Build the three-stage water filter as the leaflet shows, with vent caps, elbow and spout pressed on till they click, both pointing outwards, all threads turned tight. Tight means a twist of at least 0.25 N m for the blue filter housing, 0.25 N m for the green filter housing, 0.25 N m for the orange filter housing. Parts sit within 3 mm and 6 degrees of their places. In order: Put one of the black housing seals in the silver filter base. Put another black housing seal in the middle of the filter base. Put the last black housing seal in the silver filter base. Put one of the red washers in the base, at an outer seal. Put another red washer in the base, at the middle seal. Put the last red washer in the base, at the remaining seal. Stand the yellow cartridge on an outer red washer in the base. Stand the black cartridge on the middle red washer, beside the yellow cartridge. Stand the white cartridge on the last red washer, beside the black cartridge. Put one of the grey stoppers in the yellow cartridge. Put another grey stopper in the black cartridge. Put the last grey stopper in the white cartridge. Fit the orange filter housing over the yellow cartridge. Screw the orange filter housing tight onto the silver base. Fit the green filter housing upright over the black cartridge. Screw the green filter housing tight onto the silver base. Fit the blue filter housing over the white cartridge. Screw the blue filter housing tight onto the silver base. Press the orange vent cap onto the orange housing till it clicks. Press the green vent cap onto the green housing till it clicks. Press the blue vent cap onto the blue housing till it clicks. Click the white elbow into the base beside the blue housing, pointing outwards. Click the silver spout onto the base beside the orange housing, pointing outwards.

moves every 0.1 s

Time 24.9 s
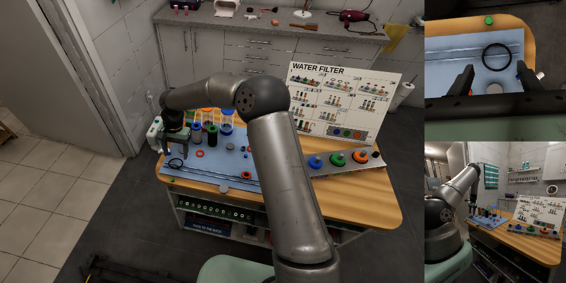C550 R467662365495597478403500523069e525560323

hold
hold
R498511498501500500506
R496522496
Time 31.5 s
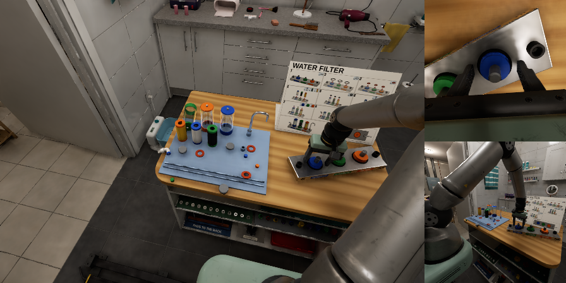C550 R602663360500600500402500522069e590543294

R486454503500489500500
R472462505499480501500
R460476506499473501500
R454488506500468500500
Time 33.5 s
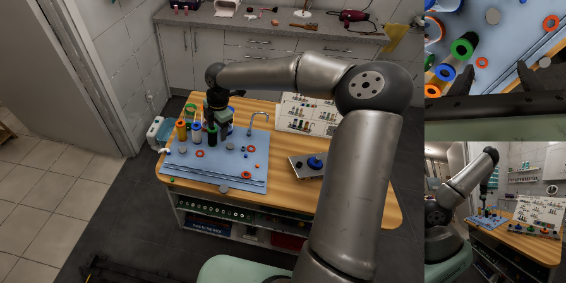C550 R504639374500600500560500420069e564550315

R460527506500473501500e482530527
R470539505500479501500e486532525
R483548503501487500500e489529521
R491548500501494500500
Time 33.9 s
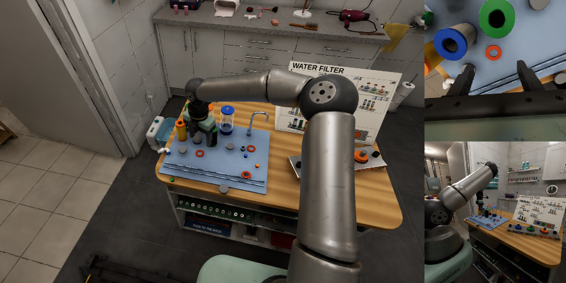C550 R490655376500600500583500444069e557563326

R497530500
R500509500
hold
R501499500500500500500
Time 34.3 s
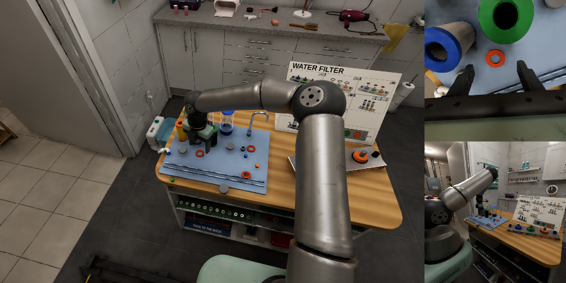C550 R489663376500600500584500446069e556566328

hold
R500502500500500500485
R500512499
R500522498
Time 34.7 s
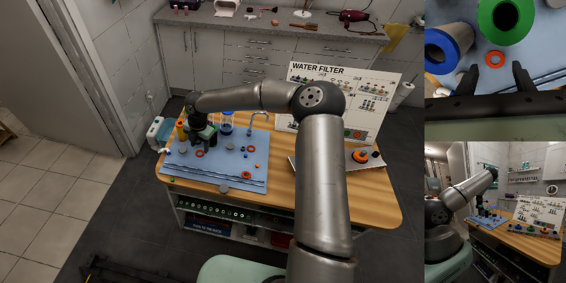C550 R489665376500600500584500446054e556567329

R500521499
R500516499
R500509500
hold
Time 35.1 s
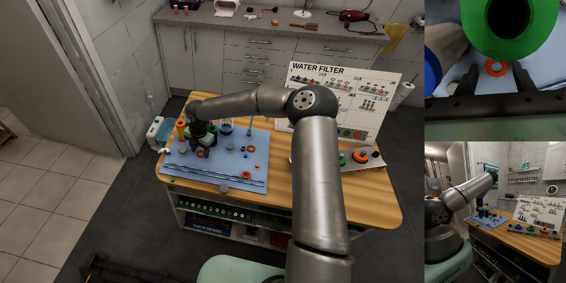C550 R489672376500600500584500446054e555571330

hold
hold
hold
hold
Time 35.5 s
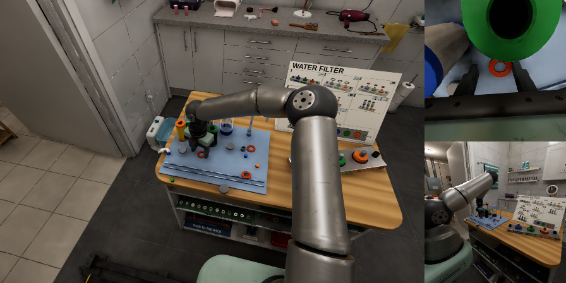C550 R489672376500600500584500446054e555571330

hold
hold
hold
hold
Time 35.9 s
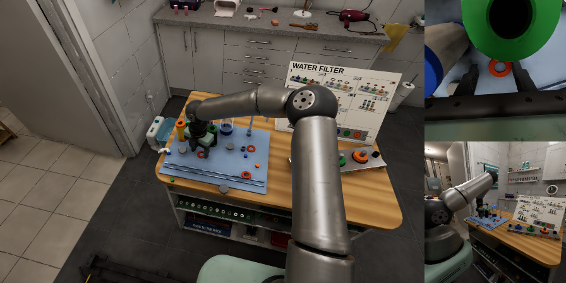C550 R489672376500600500584500446054e555571330

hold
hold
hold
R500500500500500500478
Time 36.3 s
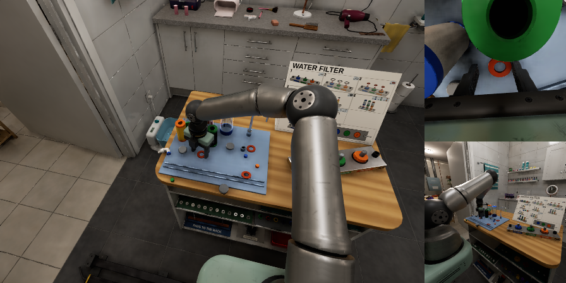C550 R489672376500600500584500446054e555571330

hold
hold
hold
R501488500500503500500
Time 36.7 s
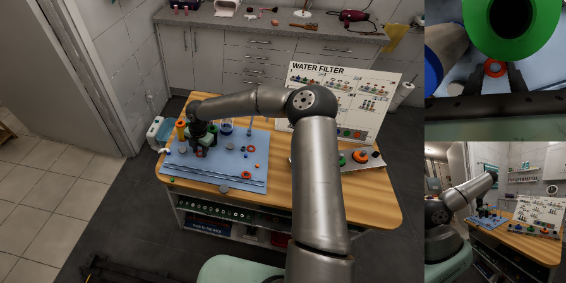C550 R489672376500600500584500446037e555571330

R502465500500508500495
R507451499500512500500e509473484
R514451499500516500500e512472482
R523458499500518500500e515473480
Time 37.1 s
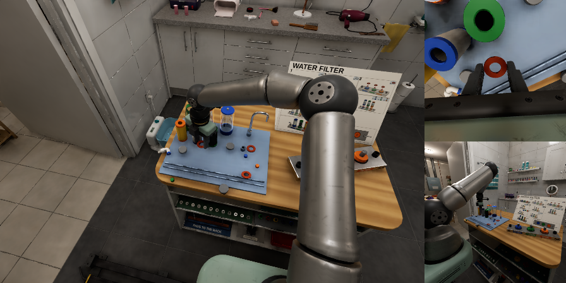C550 R493654376500600500573501431037e558560324

R532467498499518500500
R542477498499518500500
R549487498500517500500
R551494497500516500500
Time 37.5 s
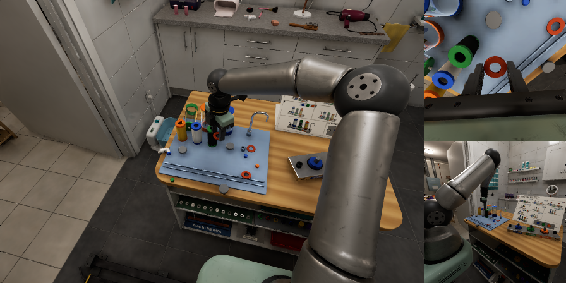C550 R510643375499600501551501414037e568550314

R553498497499515500500
R554500497499515500500
R553500497500515500500e524494481
R552500497500514499500
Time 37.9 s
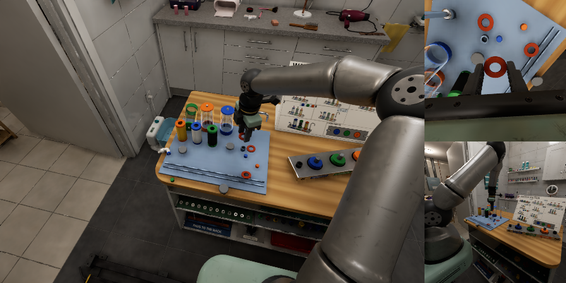C550 R534642373499600500530500404037e579545304

R553500497500514499500
R553500498500515500500
R554501498500515500500
R553501497500514500500
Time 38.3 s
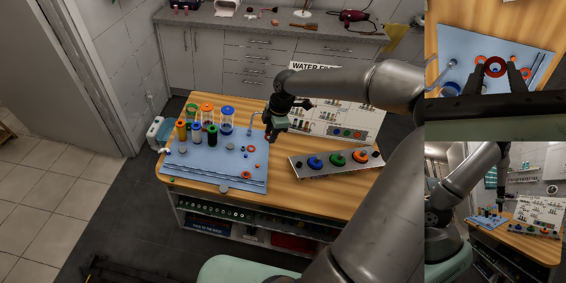C550 R558643372499600500507500400037e587543296

R553500497500514500500e518501486
R554500497500515499500e518503487
R553501497500515499500
R553500497500515500500
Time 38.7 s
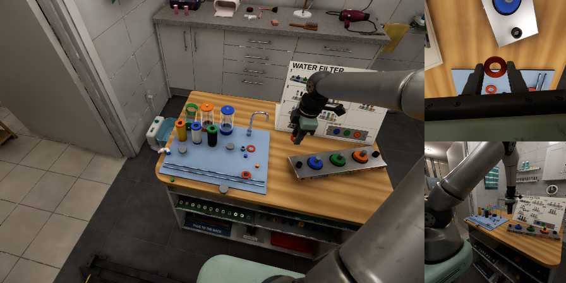C550 R582643371500600500484500401037e594544290

R553500497500514500500
R553501497500514500500
R553501498500515500500
R554500498500515500500
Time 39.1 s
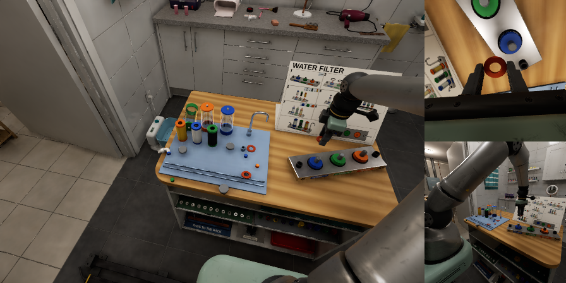C550 R606643369499600500462500407037e601547287

R553500497500514500500
R552501497500514499500e516514498
R553501497500515499500
R553502497500516500500
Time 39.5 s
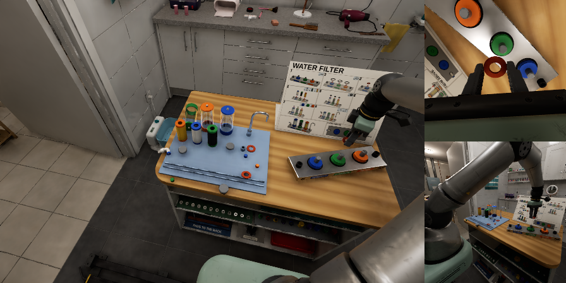C550 R630643368500600500442500418037e608553286

R552504497500516500500
R544515498500516499500
R530531499500516499500
R516531500500513500500
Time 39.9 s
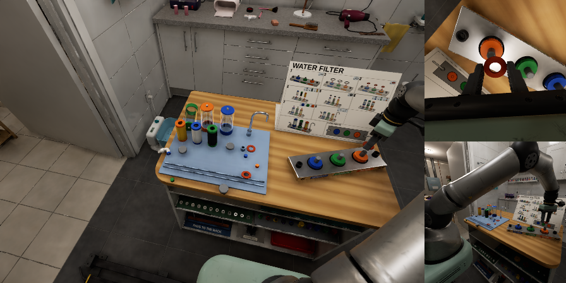C550 R649650367500600500424500435037e613562289

R506516500
hold
R499500499500500499500
hold
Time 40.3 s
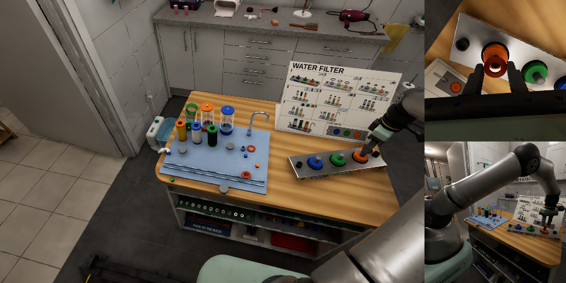C550 R650654367500600500420500440037e614564290

R500500500
R500504501
R500510500
R500513500
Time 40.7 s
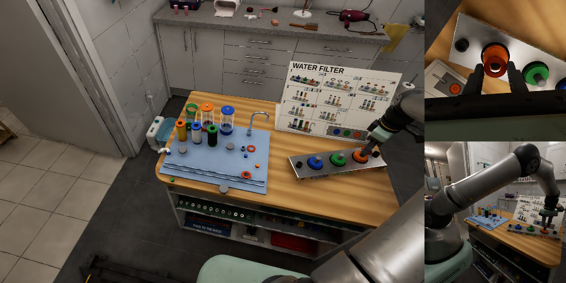C550 R650656367500600500420500440037e614565290

R499513500
R499513500
R500515500
R500516500
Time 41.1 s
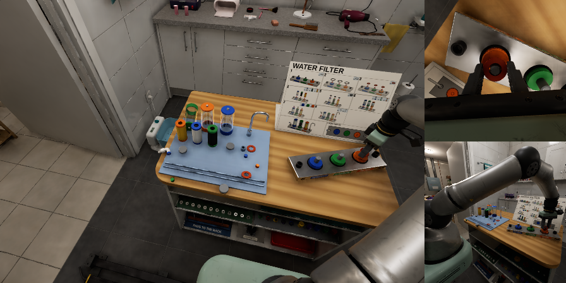C550 R650661367500600500420500440037e615567292

hold
R500503500
hold
hold
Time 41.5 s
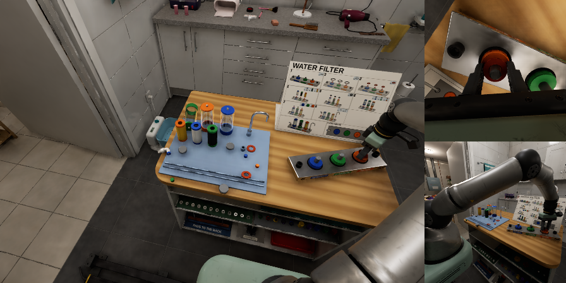C550 R650663367500600500420500440036e615568292

R500500500500500500512
hold
hold
hold
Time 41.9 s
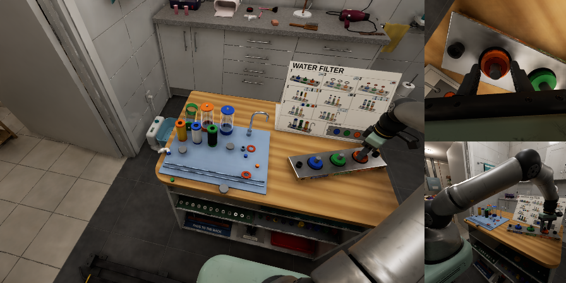C550 R650663367500600500420500440048e615568292

R498488499499502500500e500495496
R495466499499505501500
R483458497498508501500
R465470495497511500500
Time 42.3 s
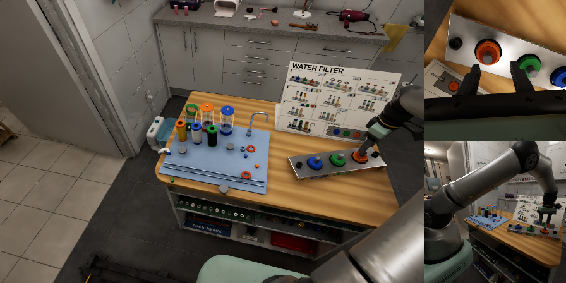C550 R644650366499600498415498448048e613562290

R452485494497512500500
R448495493497511500500
R447500492497510501500
R445502493497509501500
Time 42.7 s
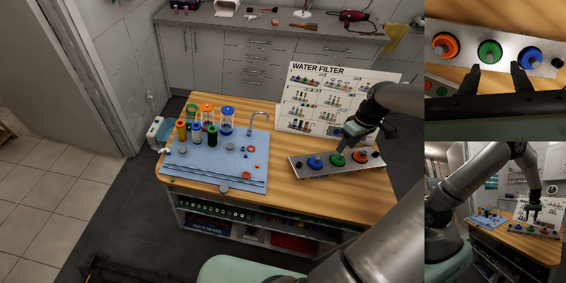C550 R621648363498600494407496463048e602549289

R446502493497509500500e479484502
R446502493497510500500e479486502
R446501493497510500500e478487504
R445501493497510500500
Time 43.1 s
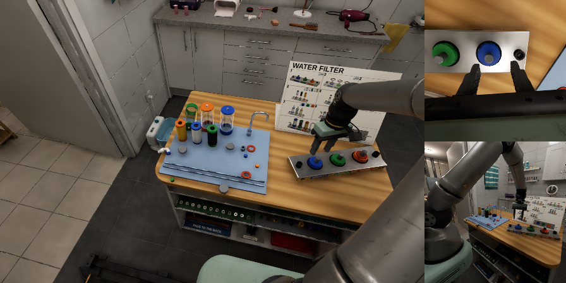C550 R597649360498599490403496477048e592542290

R446502493497509500500
R446502492497509500500
R446501493497510500500
R446501493497510500500
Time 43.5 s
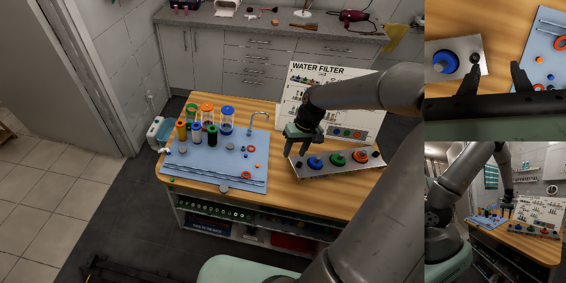C550 R572649357497599486400496493048e581537293

R446502493497510500500
R447502492497509499500e480497508
R446502492497509499500e481499510
R447504493497510499500
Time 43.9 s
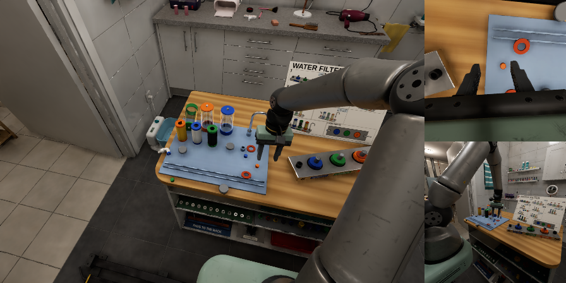C550 R548651353496598482400498508048e571536296

R454515494496511499500
R467532495496511499500
R482533498497509499500
R493516499
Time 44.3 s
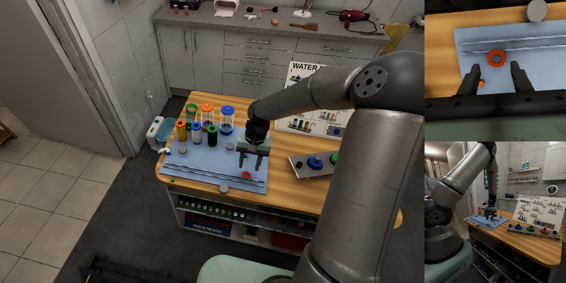C550 R536662351495597477402500522048e565541305

hold
hold
R500500500
R500502500500500500506
R499512499501500500500
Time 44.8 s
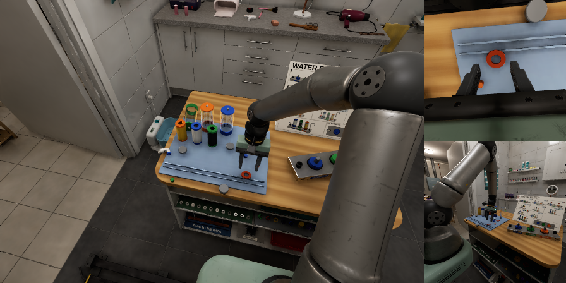C550 R536662351495597478402500522048e565541306

R498521497
R498521496
R499516497
R500509498
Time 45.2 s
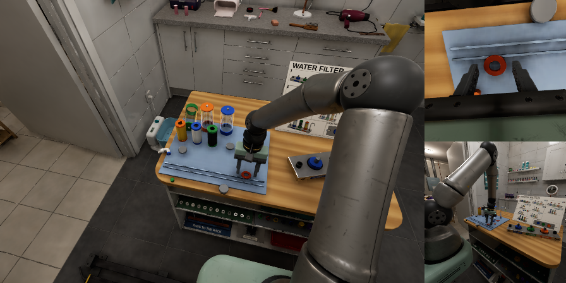C550 R535671350495598478402500522054e564545310

hold
hold
hold
hold
R500500500500500500478
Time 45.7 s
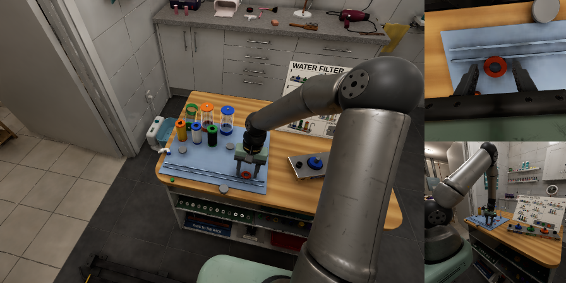C550 R535671350495598479402500522054e564545310

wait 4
R500500500500500500495
hold
hold
R504478501502500500500
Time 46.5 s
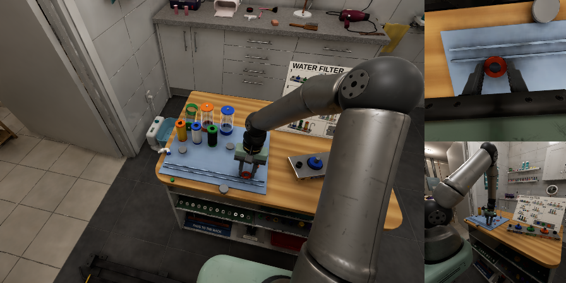C550 R535670350495598479402500522036e564545310

R511458502503500500500
R526461503503500499500
R540476506502500499500e516488478
R549487507502500500500e521496484
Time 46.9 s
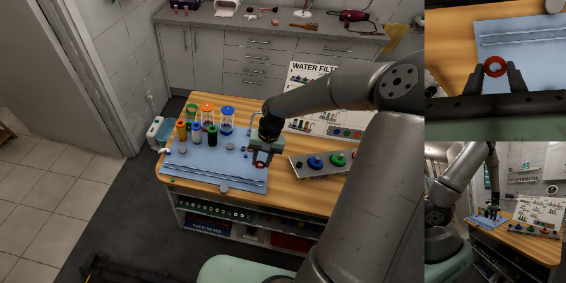C550 R549655352496599484402500522036e568536299

R551493508503500499500e520499488
R552496508503500499500
R552497507503500499500
R553496508503500499500
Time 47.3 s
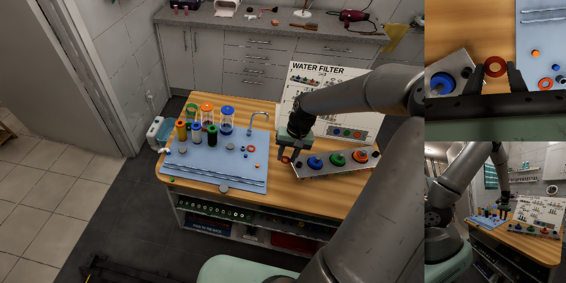C550 R572653355497599488402499522036e577536294

R553496508503500499500
R553496508503500499500
R552496508503500499500
R552496508503500499500
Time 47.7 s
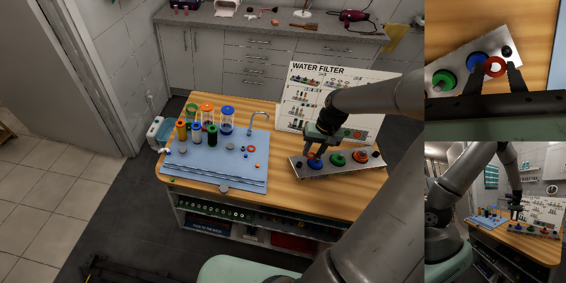C550 R596651359498600492402499522036e585539292

R552496507503500499500
R552496508503500499500e523512496
R551498508503500499500
R546507507503500499500
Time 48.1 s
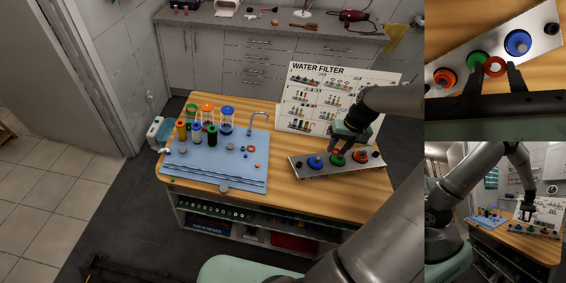C550 R618651362499600497402499522036e595544290

R538514506503501499500
R522511504
R507503501501500499500
hold
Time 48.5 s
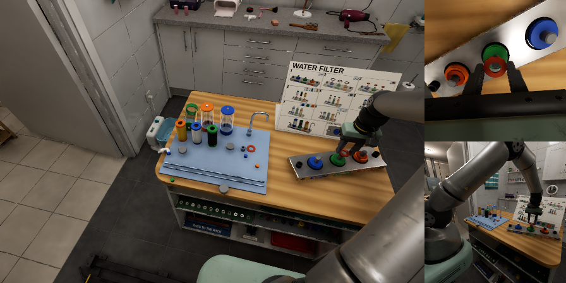C550 R627654364500600499403500522036e600549291

hold
R500507500
R500514501
R500515501
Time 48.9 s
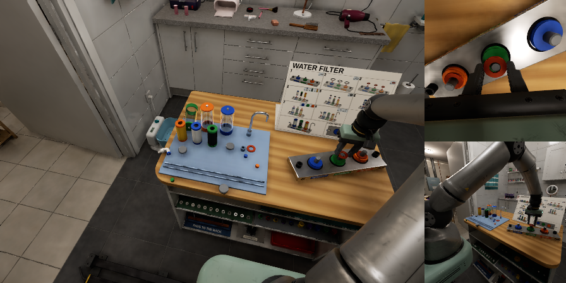C550 R626658364500600499403500522037e600550292

R499513500
R500513500
R500511500
R500506500
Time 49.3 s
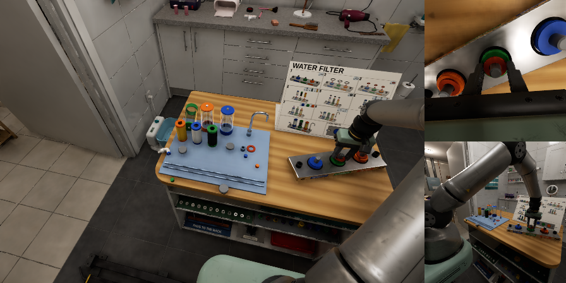C550 R626663364500600499403500522036e601553294

hold
hold
R500500500500500500512
hold
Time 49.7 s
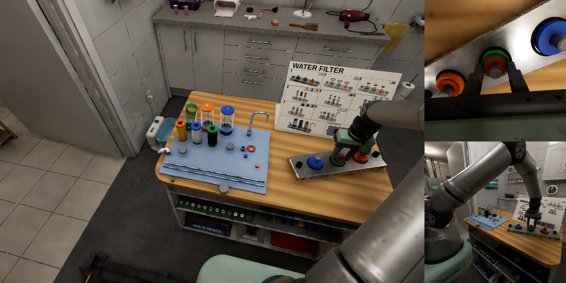C550 R626663364500600499403500522048e601553294

hold
hold
R499497500
R497478500500502500500
R492461502500505500500
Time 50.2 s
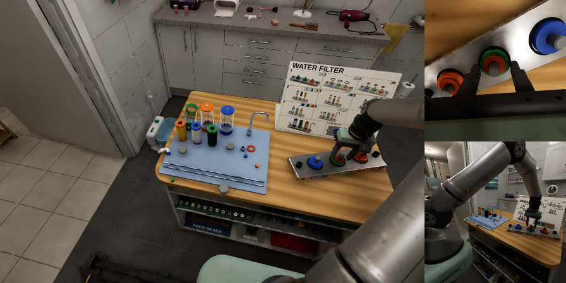C550 R626659364500600499403500524048e600551293

R478463505500507500500
R462478509500509500500e480483499
R454491511500509500500
R451499511500507500500
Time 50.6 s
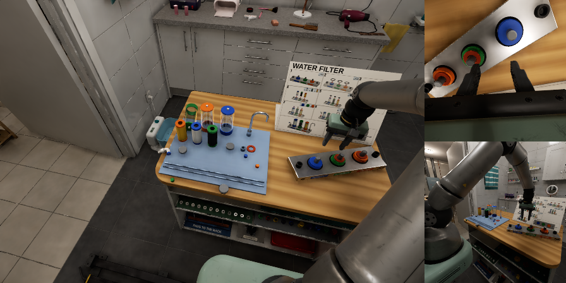C550 R611648367500600500407500536048e591543293

R450502511500507500500
R449502511500507500500
R450503511500507500500
R450503512500507500500
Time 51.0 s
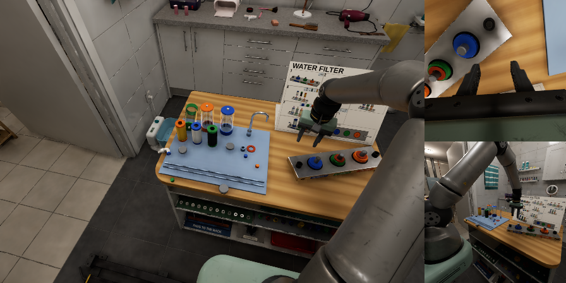C550 R589649372500600500411500546048e580540297

R450502512500507500500
R450503511500507501500e481501511
R450503511500507501500e482502511
R450503511500507500500e479503513
